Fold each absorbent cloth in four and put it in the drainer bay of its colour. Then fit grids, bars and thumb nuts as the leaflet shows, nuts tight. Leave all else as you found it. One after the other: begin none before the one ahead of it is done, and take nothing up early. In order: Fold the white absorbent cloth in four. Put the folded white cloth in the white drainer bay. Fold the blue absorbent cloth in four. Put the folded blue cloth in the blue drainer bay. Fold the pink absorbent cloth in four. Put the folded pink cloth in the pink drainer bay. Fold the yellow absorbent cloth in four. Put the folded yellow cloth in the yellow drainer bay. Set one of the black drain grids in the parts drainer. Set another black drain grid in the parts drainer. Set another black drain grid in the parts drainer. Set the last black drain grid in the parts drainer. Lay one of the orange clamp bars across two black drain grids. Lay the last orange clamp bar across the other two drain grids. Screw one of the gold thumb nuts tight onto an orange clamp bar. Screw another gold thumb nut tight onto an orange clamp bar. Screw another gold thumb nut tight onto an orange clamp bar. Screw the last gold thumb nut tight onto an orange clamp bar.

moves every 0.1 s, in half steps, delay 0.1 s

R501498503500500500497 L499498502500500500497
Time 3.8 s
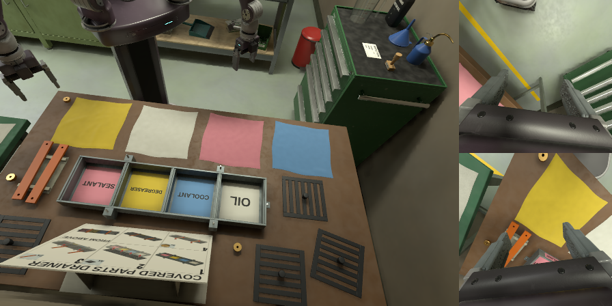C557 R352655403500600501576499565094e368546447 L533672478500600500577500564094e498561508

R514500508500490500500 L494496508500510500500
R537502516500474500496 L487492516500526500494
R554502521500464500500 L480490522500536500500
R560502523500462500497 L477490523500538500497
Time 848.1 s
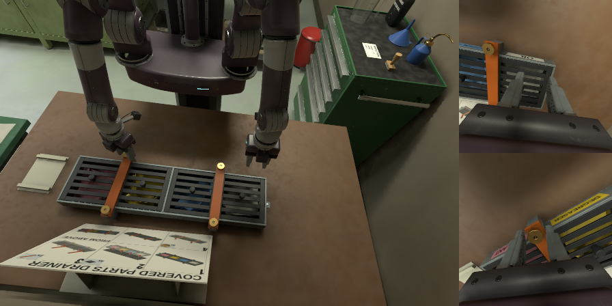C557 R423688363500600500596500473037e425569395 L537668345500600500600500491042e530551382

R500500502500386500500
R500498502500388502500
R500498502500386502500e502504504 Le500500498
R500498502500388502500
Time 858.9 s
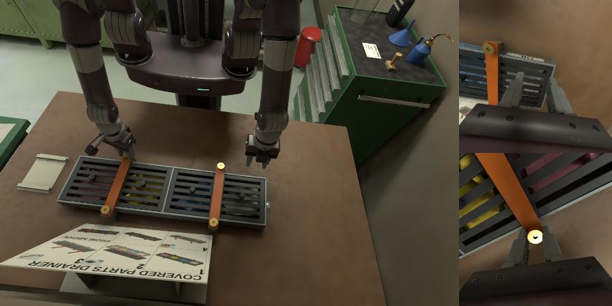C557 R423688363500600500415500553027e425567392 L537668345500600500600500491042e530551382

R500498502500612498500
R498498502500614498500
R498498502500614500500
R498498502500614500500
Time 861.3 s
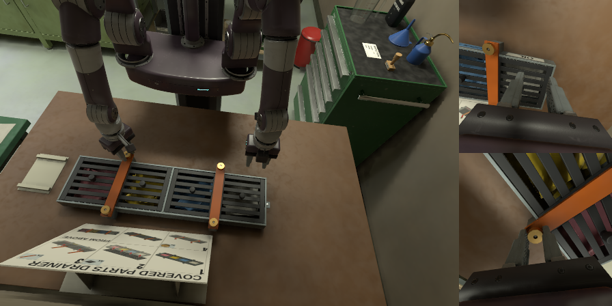C557 R423688363500600500430500428027e424567392 L537668345500600500600500491042e530551382

R500498502500606500500
R500498502500568500500
R500498502500528500500
hold
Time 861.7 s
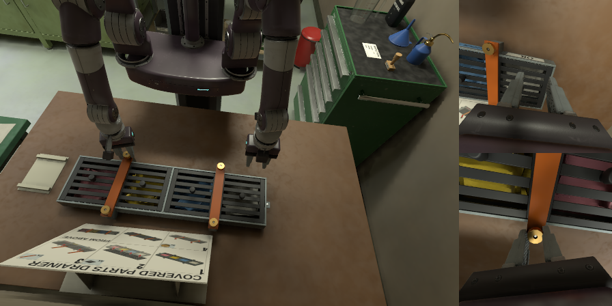C557 R423688363500600500402500481027e425567392 L537668345500600500600500491042e530551382

hold
hold
hold
R500498502500498500514
R500498502500498500511
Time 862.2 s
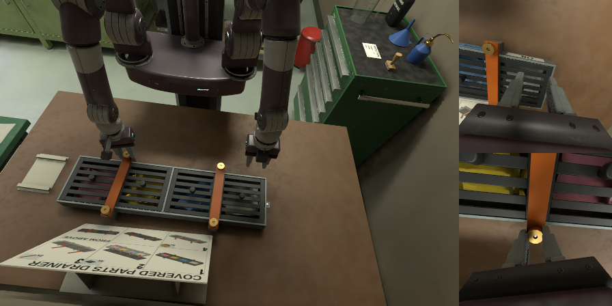C557 R423688363500600500402500482041e425567392 L537668345500600500600500491042e530551382

hold
hold
R498500502500494500500
R498500502500456500500
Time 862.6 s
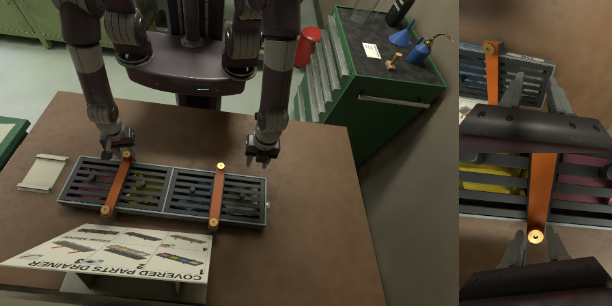C557 R423689363500600500402500480038e425567392 L537668345500600500600500491042e530551382

R500498502500412500500
R500498502500390500500
R500498502500386500500e501502506 Le500500498
R500500502500386500500
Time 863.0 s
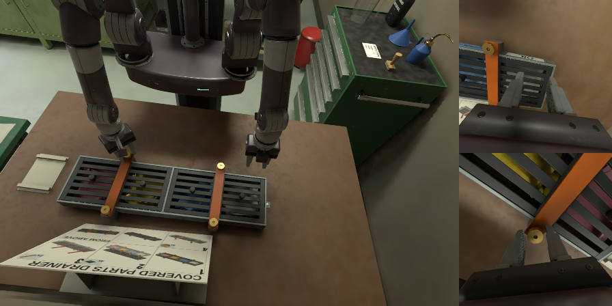C557 R423688363500600500439500421038e425567392 L537668345500600500600500491042e530550381

R500498502500386500500
R500498502500388500500
R498498502500386500500
R498498502500386500500
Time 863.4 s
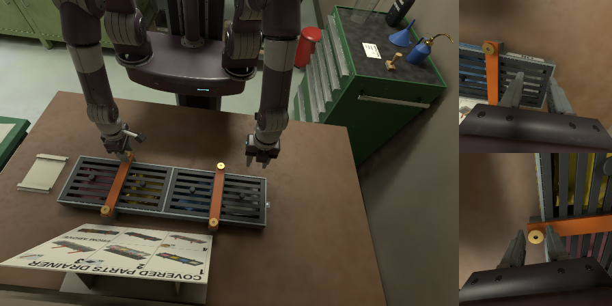C557 R423688363500600500516500401038e425567392 L537668345500600500600500491042e530550381

R500498502500386500500
R500500502500388502500
R500500502500388502500
R500498502500388500500
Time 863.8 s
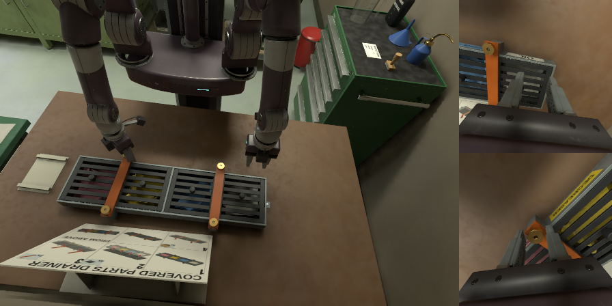C557 R423689363500600500583500445038e425567392 L537668345500600500600500491042e530550381

R500498502500388500500e498502504 Le500500498
R498498502500388500500
R498498502500388502500
R500498502500386502500
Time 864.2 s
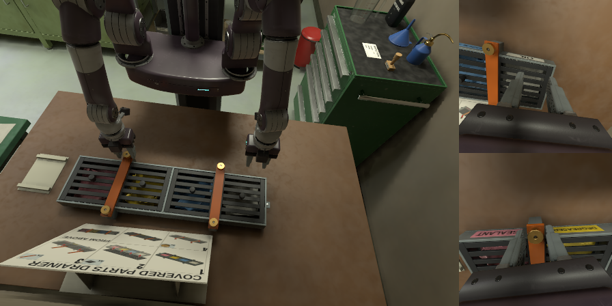C557 R423688363500600500597500523038e424567392 L537668345500600500600500491042e530550381

R500500502500386502500
R500500502500386500500
R500498502500386500500
R498498502500386500500
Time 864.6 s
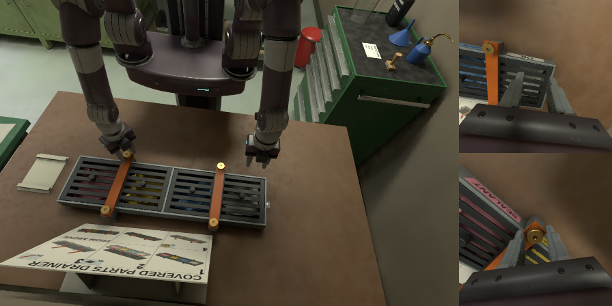C557 R423688363500600500550500587038e424567392 L537668345500600500600500491042e530550381

R498498502500386502500
R500500502500386502500
R500498500500386500500
R500498500500386500500
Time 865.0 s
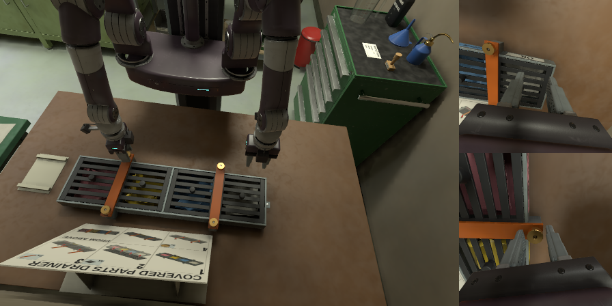C557 R423688363500600500469500595038e424567391 L537668345500600500600500491042e530550381

R500498502500388500500
R500500504500386500500
R498498502498394500500
R498498502498434500500
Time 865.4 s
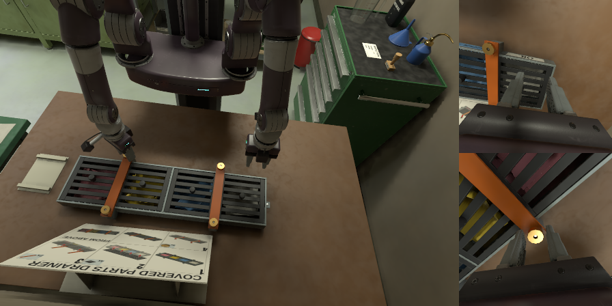C557 R423689363500600500410500544038e424567391 L537668345500600500600500491042e530550381

R500498502500472500500
R500500502500496500500
R500498500500502500481
hold
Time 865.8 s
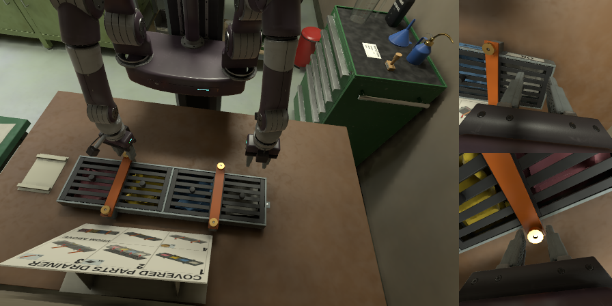C557 R423689363500600500406500533027e424567391 L537668345500600500600500491042e530550381

hold
hold
R500498502498500500490
hold
hold
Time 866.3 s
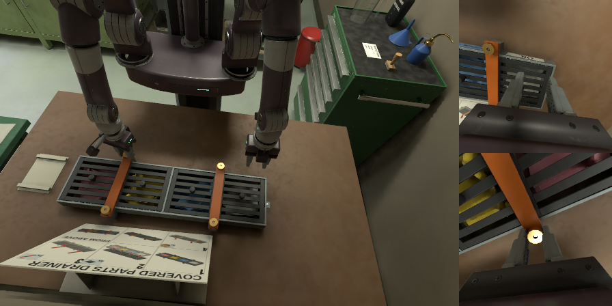C557 R423689363500600500406500534027e424567391 L537668345500600500600500491042e530550381

hold
R500498502500508500500
R500498502500546500500
R500498502500586500500
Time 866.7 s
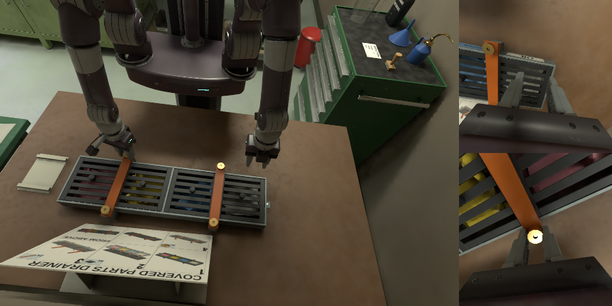C557 R423689363500600500411500546027e425567391 L537668345500600500600500491042e530550381

R500498502500608498500
R498498502500614498500
R498498502500614498500
R498498502500612500500
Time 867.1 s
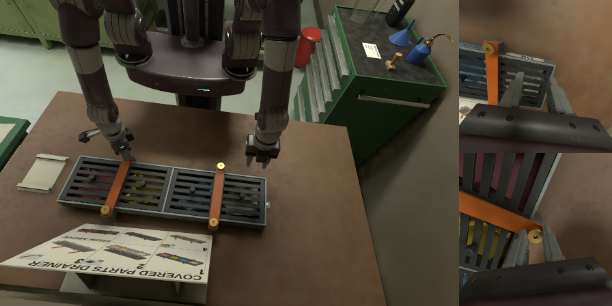C557 R423689363500600500471500596027e424567390 L537668345500600500600500491042e530550381

R498498502500612500500
R498498502500612500500
R498498502500614500500
R498498502500614498500
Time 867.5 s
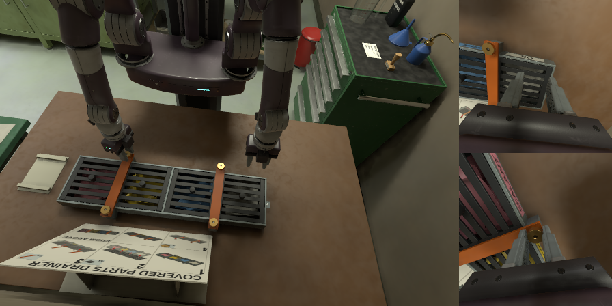C557 R423689363500600500550500587027e425567390 L537668345500600500600500491042e530550381

R498498502500614498500
R498498502500614500500
R498498502500614500500
R500498502500614500500
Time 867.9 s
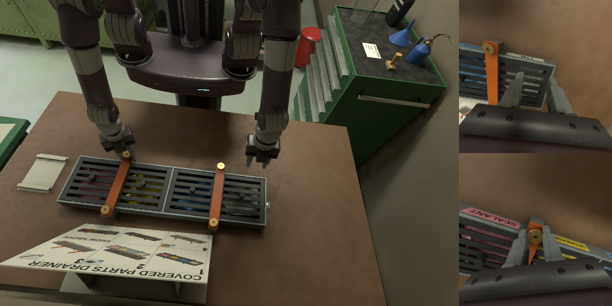C557 R423689363500600500597500523027e424567390 L537668345500600500600500491042e530550381

R500498504500614498500
R500498504498614498500
R500498504500612500500
R500498502500614498500
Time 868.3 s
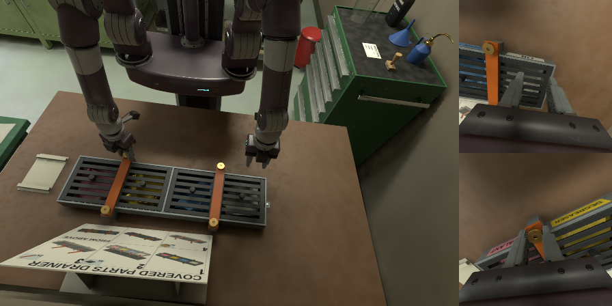C557 R423689363500600500582500443027e424566389 L537668345500600500600500491042e530550381

R500498502500612498500
R500498502500614498500
R500498502500612500500
R500498502498614500500
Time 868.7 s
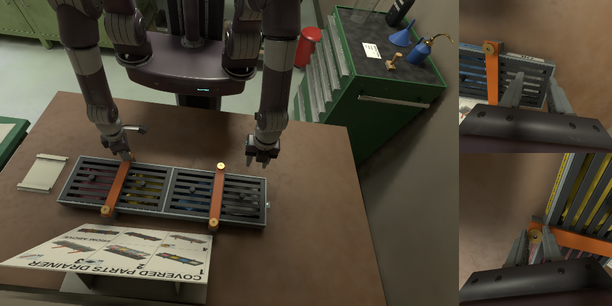C557 R423689363500600501515501401027e424566389 L537668345500600500600500491042e530550381

R500498502498614500500
R500498502498614498500
R500498502500614498500
R500498502500614500500
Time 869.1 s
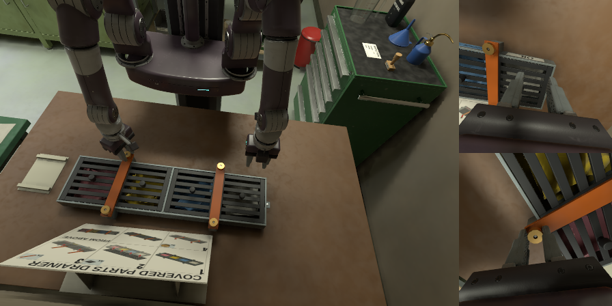C557 R423689363500600500437500422027e424566389 L537668345500600500600500491042e530550381

R500498502500612500500
R500498502498604500500
R500498502498566500500
R500498502500528500500
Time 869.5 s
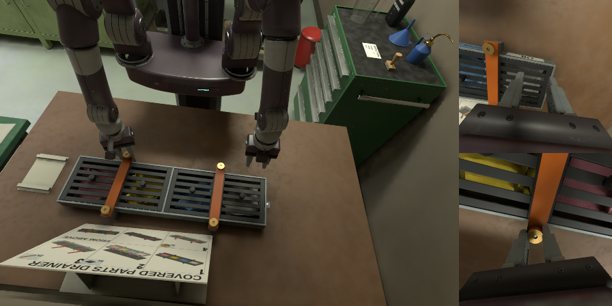C557 R423689363500600500402500480027e424566389 L537668345500600500600500491042e530550381

hold
hold
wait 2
R500498502500500500514
R500498502500500500511
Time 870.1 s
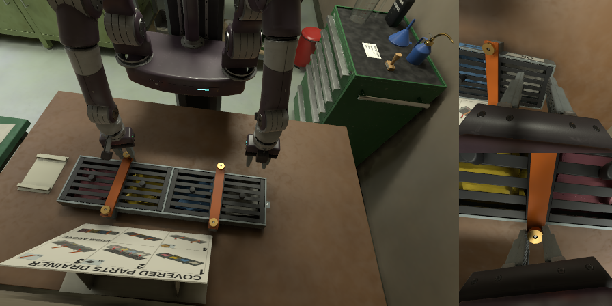C557 R423689363500600500402500482031e424566389 L537668345500600500600500491042e530550381

hold
hold
R498500502500492500500
R498500502500454500500
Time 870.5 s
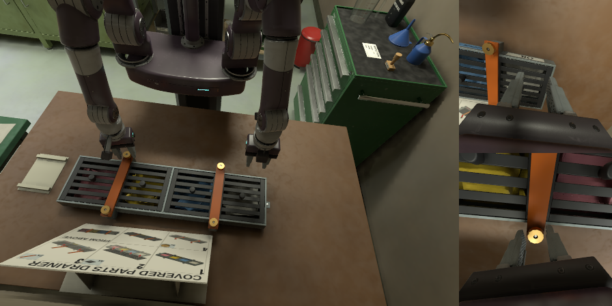C557 R423689363500600500402500480038e424566389 L537668345500600500600500491042e530550381

R500498502500412500500
R500498502500390500500
R500498502500386500500
R500498502500386500500
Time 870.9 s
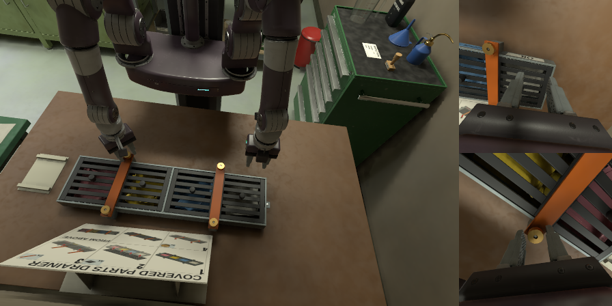C557 R423689363500600500439500421038e424566388 L537668345500600500600500491042e530550381

R500498502500386500500
R500500502500386500500
R498500502500388500500
R498498502500388500500
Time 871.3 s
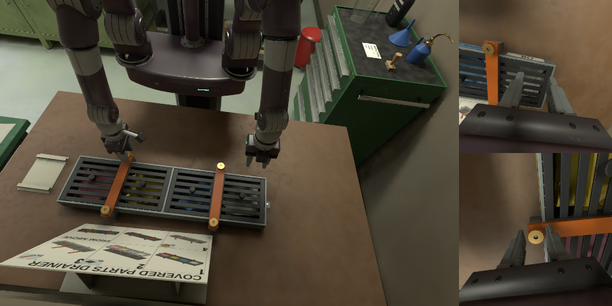C557 R423689363500600500517500401038e424566388 L537668345500600500600500491042e530550381

R500498502500384500500
R500498502500384500500
R500498502500384502500
R500498502500386502500
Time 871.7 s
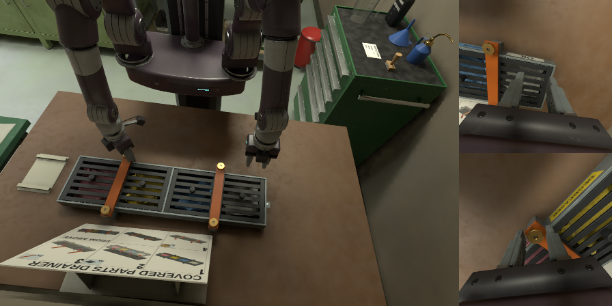C557 R423689363500600500585500447038e424566388 L537668345500600500600500491042e530550381

R500500502500388500500e500504504 Le500500498
R498500502500386500500
R498498502500384500500
R500498502500386502500
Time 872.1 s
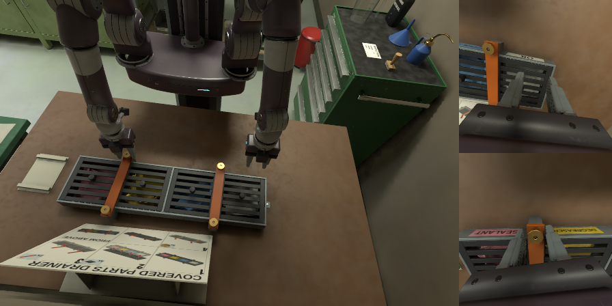C557 R423689363500600500596500526038e424566389 L537668345500600500600500491042e530550381

R500498502500386502500
R500498502500386500500
R500498502500386500500
R498500500500386502500
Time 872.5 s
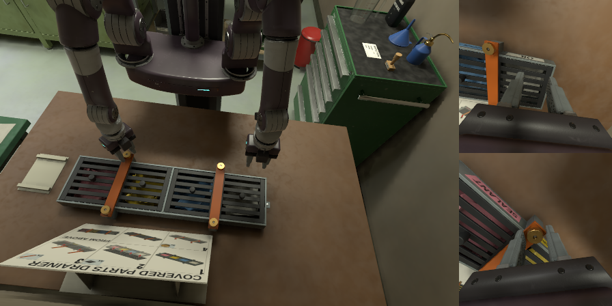C557 R423689363500600500546500589038e424566388 L537668345500600500600500491042e530550381

R498500500500384502500
R500498502500386500500
R500498502500386500500
R500498502500384500500e501502506 Le500500498
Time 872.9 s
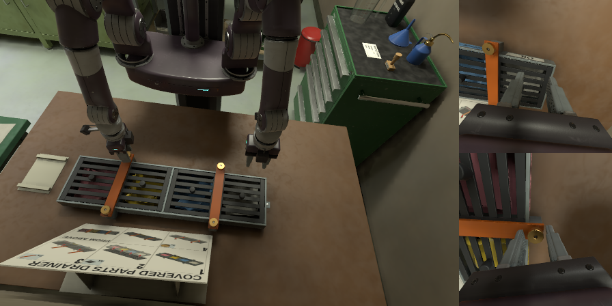C557 R423689363500600500465500594038e424566388 L537668345500600500600500491042e530550381

R500498504500388500500
R500498502498388500500
R498498502498394500500
R498500502500432500500
